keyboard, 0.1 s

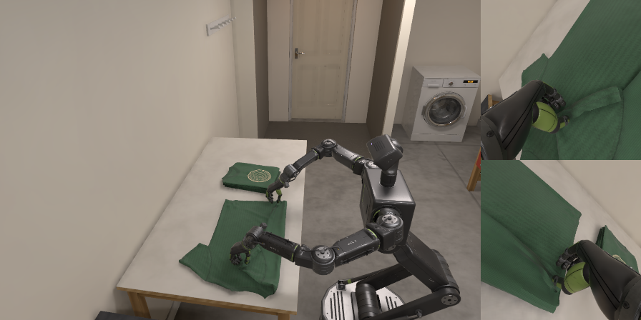R 134 1168 1567, 7 100 -2, -98 8 18, 20, tips 15 29 124, 21 64 125, 4 64 125, -13 64 122, -28 65 109. L -57 1169 1112, 9 99 -6, 84 -11 -54, 21, tips 15 -29 125, 21 -64 125, 4 -65 125, -12 -63 122, -28 -65 109. Base. Camera 1201, -3 49 87, 100 6 0

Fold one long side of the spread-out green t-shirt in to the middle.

R> a1 r1 z9 thumb 0 -2 -1 index 0 2 0 middle 0 2 0 ring 0 2 0 little 0 3 0 L> a1 z7
